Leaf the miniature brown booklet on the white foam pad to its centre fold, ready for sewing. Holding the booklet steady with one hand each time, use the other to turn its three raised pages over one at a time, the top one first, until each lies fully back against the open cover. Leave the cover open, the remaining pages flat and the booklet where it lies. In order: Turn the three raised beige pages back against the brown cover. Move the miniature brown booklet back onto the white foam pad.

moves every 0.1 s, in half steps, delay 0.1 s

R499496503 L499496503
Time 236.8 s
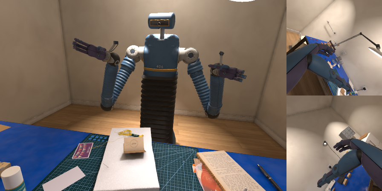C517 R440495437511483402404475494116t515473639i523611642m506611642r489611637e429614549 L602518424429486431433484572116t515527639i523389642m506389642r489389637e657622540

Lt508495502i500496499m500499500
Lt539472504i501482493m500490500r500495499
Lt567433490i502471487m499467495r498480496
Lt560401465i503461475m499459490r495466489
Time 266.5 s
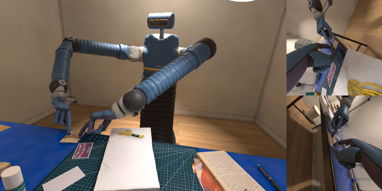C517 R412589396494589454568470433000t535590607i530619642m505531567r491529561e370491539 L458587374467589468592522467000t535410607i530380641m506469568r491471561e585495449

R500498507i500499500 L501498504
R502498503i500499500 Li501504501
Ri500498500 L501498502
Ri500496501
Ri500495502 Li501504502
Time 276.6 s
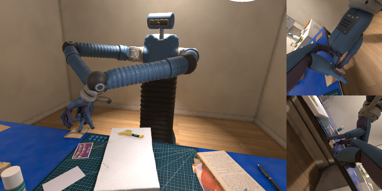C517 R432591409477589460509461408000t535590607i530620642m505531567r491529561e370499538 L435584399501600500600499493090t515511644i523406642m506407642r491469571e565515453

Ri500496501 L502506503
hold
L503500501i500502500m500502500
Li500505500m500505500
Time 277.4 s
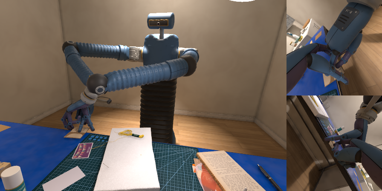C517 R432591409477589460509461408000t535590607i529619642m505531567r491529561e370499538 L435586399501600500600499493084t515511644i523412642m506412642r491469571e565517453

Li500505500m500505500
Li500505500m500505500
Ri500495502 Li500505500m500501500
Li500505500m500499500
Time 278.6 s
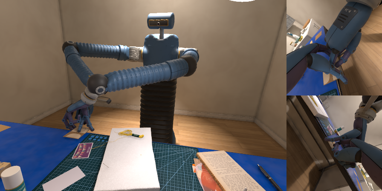C517 R431591409477589460509461408000t535590607i529618642m505531567r491529561e370499538 L436586399500600500600500493074t514509642i523422641m506420642r491468564e565517453

L501496504
Lr500499499
Ri502496501
Lt502496501
R500496500502494503500
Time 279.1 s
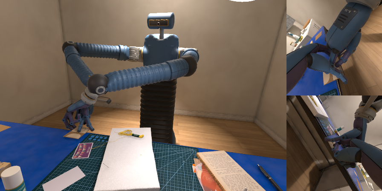C517 R431591409478589460509461408000t535590607i529618642m505531567r491529561e370499538 L436586399500600500600500493073t514509642i523422642m506420642r491466562e565517453

R497496499502486503500i502496501
R492496498502482503500
R491498497502480503500
R491498497501480502500 Lt500496501
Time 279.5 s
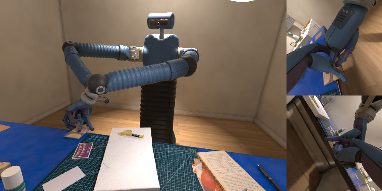C517 R430591409480589458516461409000t535590607i529618642m505531567r491529561e369499541 L436586399500600500600500493073t515509642i523422642m506420642r491466562e565517453

R492498498503484501500i502497501
R497498499503490501500
R500496500
Lt500495501i500501500m500502500
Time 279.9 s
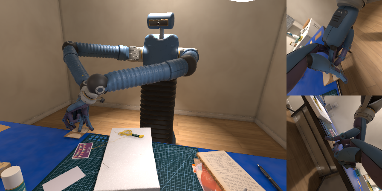C517 R428591408485589457526461411000t535590607i530618642m505531567r491529561e368498543 L435586399501600500600499493072t515508642i523422642m506421642r491466562e565517453

hold
R503498501
hold
hold
R503494501
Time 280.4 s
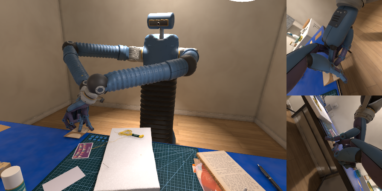C517 R428591408485589457526461412000t535590607i530618642m505531567r491529561e367498543 L435586399501600500600499493071t515508642i523422642m506421642r491466562e565517453

R502490503
R503488508i501498501 Lm500503499
R503486512
R503486519e497494507
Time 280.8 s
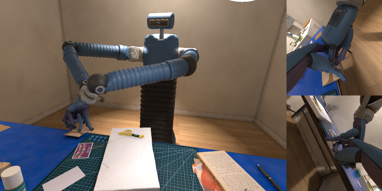C517 R428590408485589457526462411000t535590607i530616643m505531567r491529561e367498544 L435586399501600500600499493070t515506642i523423642m506421642r491466562e565517453

R506486527i500501500e497492509 Li500501500m500501500
R507484536i500502500e492500520
R507484546i499502499e483516536 Lt500504498m500500501r500502509
R505488562i499502499e477530552 L501494502t500501499i500503501m500504501
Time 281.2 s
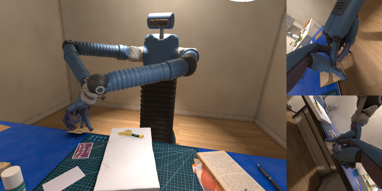C517 R429588414485589457526462411000t535590607i530617643m505531567r491529561e366496548 L435586399501600500600499493065t515504643i523423642m506423641r491466562e565517453

R499492575e474524563 L502496503t500499499i500504500
R496478563 L502478499t500496500i500505500m500505500
R500490536 L505490504t500496501i500505500m500505500
Lt499495501i500504500m500505500
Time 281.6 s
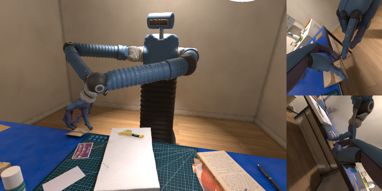C517 R429585427485589457527462411000t535590607i529618642m505531567r491529561e360499561 L435585399501600500600499494060t515503642i523428642m506428642r491468570e565516453

L502498499t499495501i500505500m500505500
Lt500495501i500505500m500505500
R501496502 L502494503t500495500i500505500m500505500
Lt500496500i500505500m500505500
